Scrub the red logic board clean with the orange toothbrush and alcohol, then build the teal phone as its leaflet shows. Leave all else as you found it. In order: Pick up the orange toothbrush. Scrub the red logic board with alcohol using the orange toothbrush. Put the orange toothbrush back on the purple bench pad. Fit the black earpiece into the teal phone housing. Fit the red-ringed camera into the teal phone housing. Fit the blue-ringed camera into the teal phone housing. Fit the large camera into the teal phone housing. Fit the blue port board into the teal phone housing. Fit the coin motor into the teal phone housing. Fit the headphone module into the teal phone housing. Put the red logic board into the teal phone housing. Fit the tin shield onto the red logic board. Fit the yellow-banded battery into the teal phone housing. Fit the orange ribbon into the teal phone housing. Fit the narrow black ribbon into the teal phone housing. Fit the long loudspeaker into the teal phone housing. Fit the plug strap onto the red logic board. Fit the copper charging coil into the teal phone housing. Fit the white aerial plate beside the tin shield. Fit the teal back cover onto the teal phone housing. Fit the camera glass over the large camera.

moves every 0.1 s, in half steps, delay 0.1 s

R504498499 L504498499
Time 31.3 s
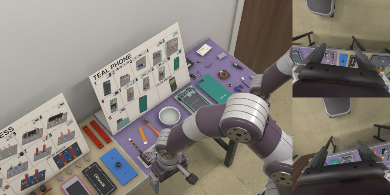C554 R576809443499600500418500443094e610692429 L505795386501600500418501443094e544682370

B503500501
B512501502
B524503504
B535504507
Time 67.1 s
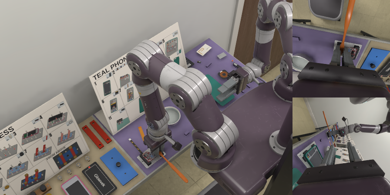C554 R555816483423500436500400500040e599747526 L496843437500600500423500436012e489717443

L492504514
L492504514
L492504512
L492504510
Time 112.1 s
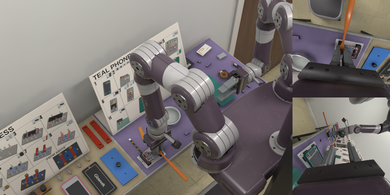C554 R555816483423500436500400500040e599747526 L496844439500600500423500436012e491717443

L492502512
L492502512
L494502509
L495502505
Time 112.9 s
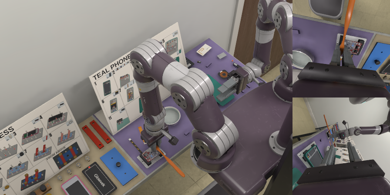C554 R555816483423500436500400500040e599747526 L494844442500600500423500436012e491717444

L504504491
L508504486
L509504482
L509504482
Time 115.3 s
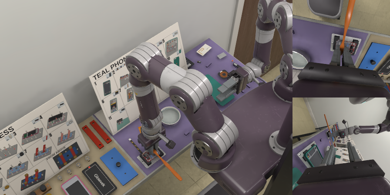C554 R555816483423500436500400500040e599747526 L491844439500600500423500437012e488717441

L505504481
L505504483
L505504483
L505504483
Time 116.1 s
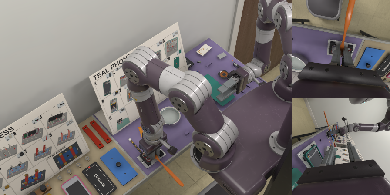C554 R555816483423500436500400500040e599747526 L492844433500600500423500437012e486717437

L485504505
L483504507
L483504507
L483504507
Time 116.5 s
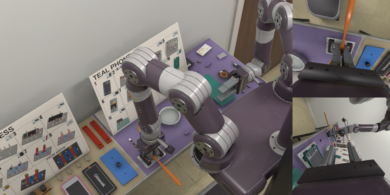C554 R555816483423500436500400500040e599747526 L490844434500600500423500437012e486717437

L485504505
L487504505
L487504505
L491504498
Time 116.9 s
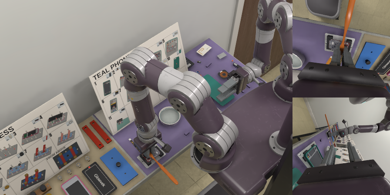C554 R555816483423500436500400500040e599747526 L487844436500600500423500437012e485717437

L498504490
L503504485
L507504482
L507504482
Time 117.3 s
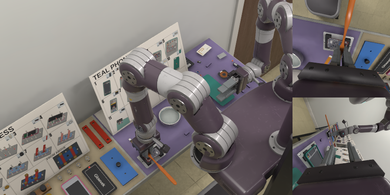C554 R555816483423500436500400500040e599747526 L486844435500600500423500436012e484716435

L507504482
L507504482
L507504484
L507504484
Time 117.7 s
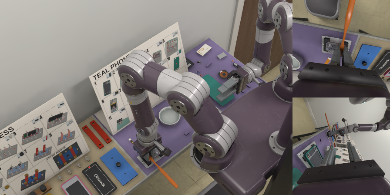C554 R555816483423500436500400500040e599747526 L487844432499600501423500437012e483717434

L507504484
L501504492
L496504501
L491504506
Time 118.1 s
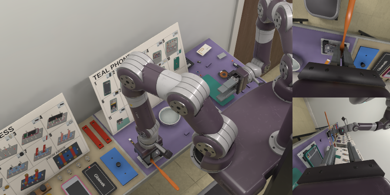C554 R555816483423500436500400500040e599747526 L488844430500600500423500437012e483717432

L487504508
L485504509
L485504509
L487504508
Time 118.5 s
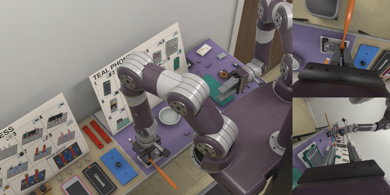C554 R555816483423500436500400500040e599747526 L486844431500600500423500437012e483717433

L489504508
L489504508
L489504508
L493504505
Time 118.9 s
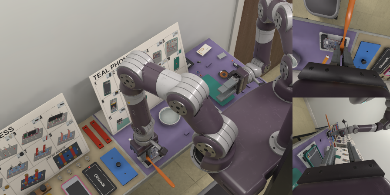C554 R555816483423500436500400500040e599747526 L484844433500600500423500437012e483717433

hold
hold
L502504498
L507502493
L510502490
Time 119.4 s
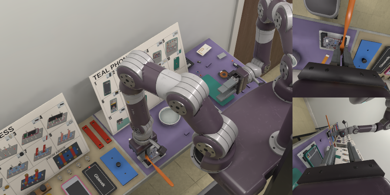C554 R555816483423500436500400500040e599747526 L483844434500600500423500437012e483717434

L512504488
L514504487
L514504487
L514504487
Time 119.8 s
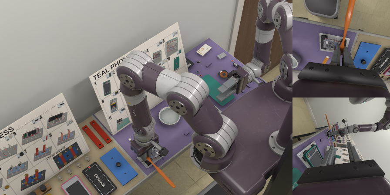C554 R555816483423500436500400500040e599747526 L485844432499600500423500437012e483717433

L514504487
L514504489
L512504490
L507504497
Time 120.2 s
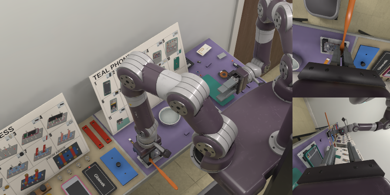C554 R555816483423500436500400500040e599747526 L487844430499600500423500436012e483717433

L503504504
L498504511
L496504513
L494504513
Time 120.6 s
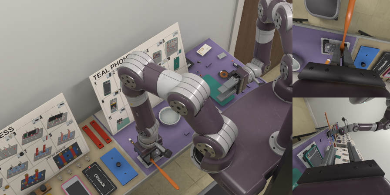C554 R555816483423500436500400500040e599747526 L488844431500600500423500436012e483717433

L494504513
L494504513
L494502513
L494502513
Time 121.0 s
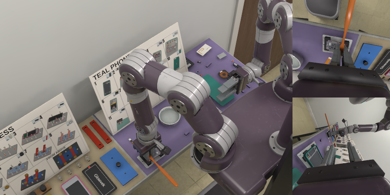C554 R555816483423500436500400500040e599747526 L487844434500600500423500436012e484717435

L496502511
L503502504
L510502498
L515502493
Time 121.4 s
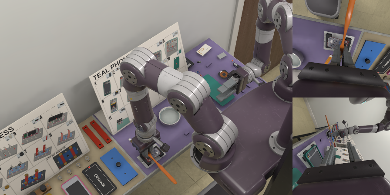C554 R555816483423500436500400500040e599747526 L486844436500600500423500436012e485717436

L517504491
L516504489
L516504489
L517504491
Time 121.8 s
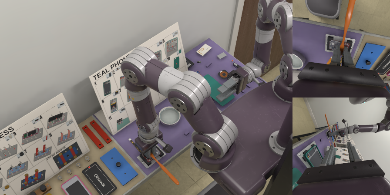C554 R555816483423500436500400500040e599747526 L489844435499600500423500437012e486717437

L517504491
L517504491
L515504491
L508504499
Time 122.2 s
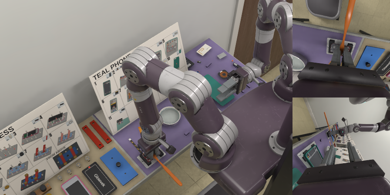C554 R555816483423500436500400500040e599747526 L491844434499600500423500436012e486717437

L503504506
L500504512
L497504515
L495504515
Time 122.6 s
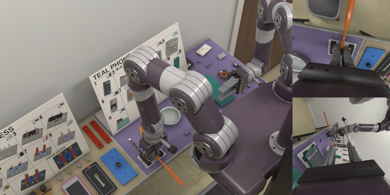C554 R555816483423500436500400500040e599747526 L492844435500600500423500436012e487717439

L494504513
L494502513
L494502513
L496502513
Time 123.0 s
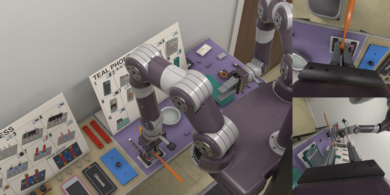C554 R555816483423500436500400500040e599747526 L491844438500600500423500436012e488717440

L498502513
L503502506
L507502497
L513502492
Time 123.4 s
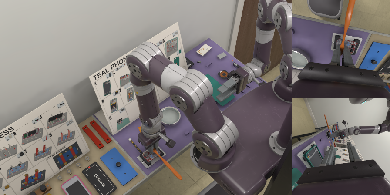C554 R555816483423500436500400500040e599747526 L491844440500600500423500437012e489717442

L514504489
L514504489
L514504489
L514504489
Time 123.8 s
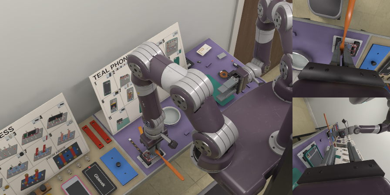C554 R555816483423500436500400500040e599747526 L493844439499600500423500437012e490717442

L516504487
L516504487
L513504492
L506504497
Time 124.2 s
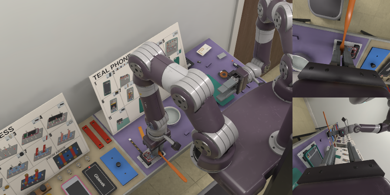C554 R555816483423500436500400500040e599747526 L496844437499600500423500436012e490717442

L501504504
L498502509
L494504511
L492504512
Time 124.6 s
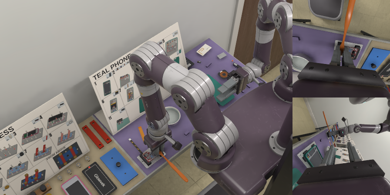C554 R555816483423500436500400500040e599747526 L496844438500600500423500436012e491717443

L492504512
L492504512
L492504512
L492504512
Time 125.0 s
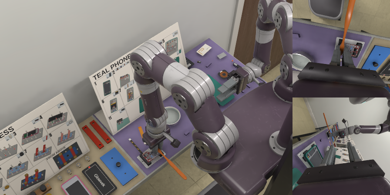C554 R555816483423500436500400500040e599747526 L495844440500600500423500436012e491717443

L492502512
L493502507
hold
hold
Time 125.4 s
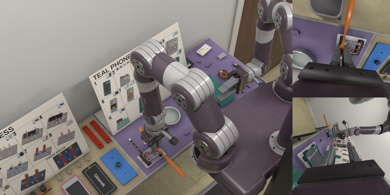C554 R555816483423500436500400500040e599747526 L494844442500600500423500436012e492717444

hold
L501502494
L504502491
L508504486
L509504484
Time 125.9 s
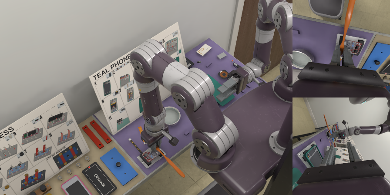C554 R555816483423500436500400500040e599747526 L494844442499600500423500436012e492717444

L509504484
L509504484
L507504484
L509504482
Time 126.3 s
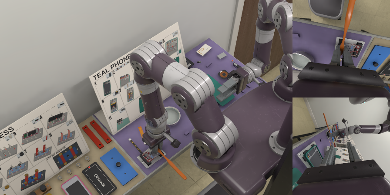C554 R555816483423500436500400500040e599747526 L495844440499600500423500437012e491717443

L507504482
L505504485
L501504492
L494504499
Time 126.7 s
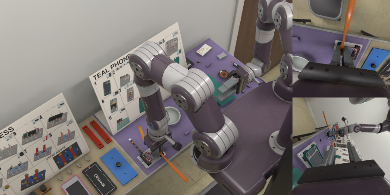C554 R555816483423500436500400500040e599747526 L496844437499600500423500437012e491717442

L489504504
L487504506
L485504507
L485504507
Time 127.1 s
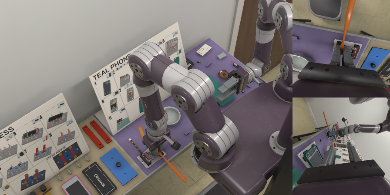C554 R555816483423500436500400500040e599747526 L495844438500600500423500437012e490717442

L487504506
L487504506
L485504507
L485504505
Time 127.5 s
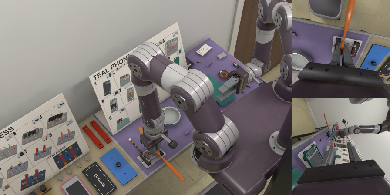C554 R555816483423500436500400500040e599747526 L493844439500600500423500437012e490717442

L491504498
L498504490
L503502485
L505504483
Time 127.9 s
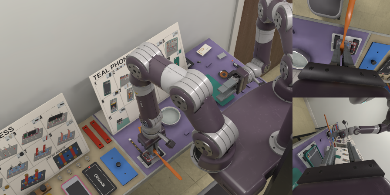C554 R555816483423500436500400500040e599747526 L491844439500600500423500436012e489717441

L505504483
L505504483
L505504481
L505504481
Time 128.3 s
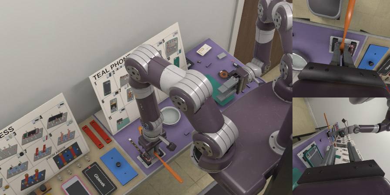C554 R555816483423500436500400500040e599747526 L492844437499600500423500437012e488717439

L507504482
L503504485
L498504490
L491504498
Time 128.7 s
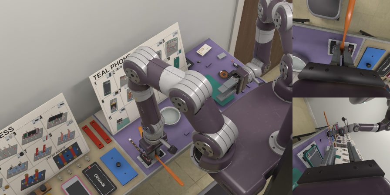C554 R555816483423500436500400500040e599747526 L492844434499600500423500437012e487717437

L488504502
L485504505
L485504505
L485502505
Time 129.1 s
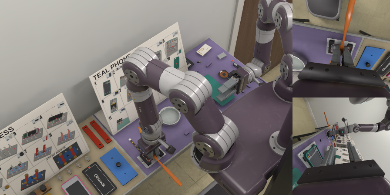C554 R555816483423500436500400500040e599747526 L491844434500600500423500437012e486717437

L485502507
L485502507
L487502505
L489502504
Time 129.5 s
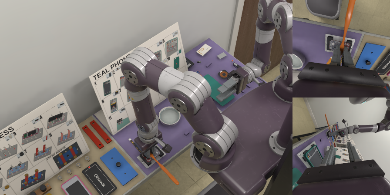C554 R555816483423500436500400500040e599747526 L488844435500600500423500437012e485717437

L493502497
L500502490
L503502485
L507502482
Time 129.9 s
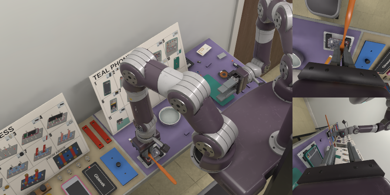C554 R555816483423500436500400500040e599747526 L486844435500600500423500436012e485717436

L507502484
L507504484
L507504482
L507504482
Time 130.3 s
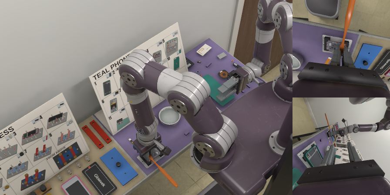C554 R555816483423500436500400500040e599747526 L487844433500600500423500436012e484717434

L507504484
L506504487
L501504492
L494504499
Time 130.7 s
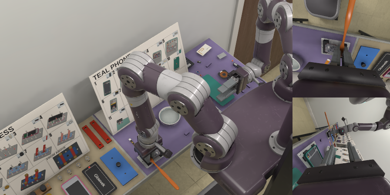C554 R555816483423500436500400500040e599747526 L488844430500600500423500436012e483717433

L491504504
L487504508
L487504508
L487504508
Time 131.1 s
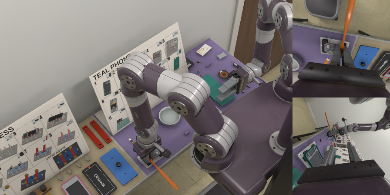C554 R555816483423500436500400500040e599747526 L487844431500600500423500436012e483717433

L487502508
L488502510
L490502510
L491502508
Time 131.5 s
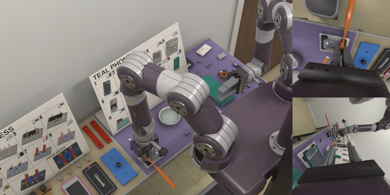C554 R555816483423500436500400500040e599747526 L484844433500600500423500437012e483717433

hold
L498502500
hold
hold
L503502495
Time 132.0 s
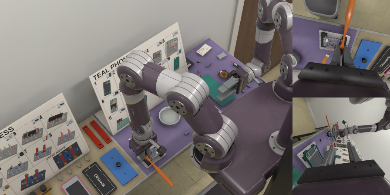C554 R555816483423500436500400500040e599747526 L483844434500600500423500437012e483717434

L507502493
L510504488
L514504485
L514504487
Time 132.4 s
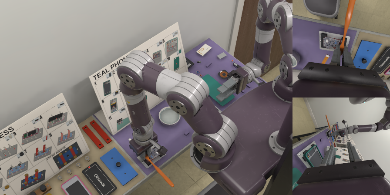C554 R555816483423500436500400500040e599747526 L484844433499600500423500437012e483717433

L514504487
L514504487
L514504489
L512504490
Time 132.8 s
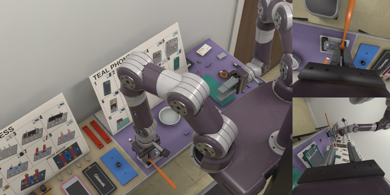C554 R555816483423500436500400500040e599747526 L486844431499600500423500436012e483717432

L512504490
L507504497
L503504506
L498504511
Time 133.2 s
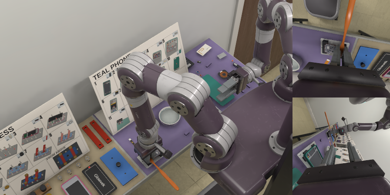C554 R555816483423500436500400500040e599747526 L488844430499600500423500436012e483717432

L496504513
L494504513
L494504513
L494504513
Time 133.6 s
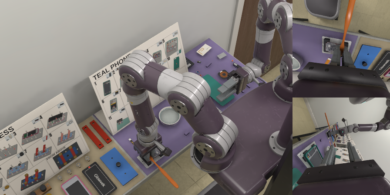C554 R555816483423500436500400500040e599747526 L487844432500600500423500436012e484717434

L494504513
L494504513
L496504511
L501504506
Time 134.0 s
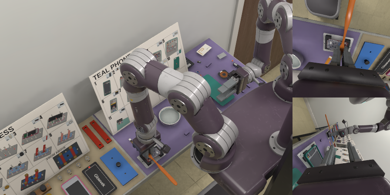C554 R555816483423500436500400500040e599747526 L486844435500600500423500436012e485717436

L508504499
L513504494
L517504491
L516504489
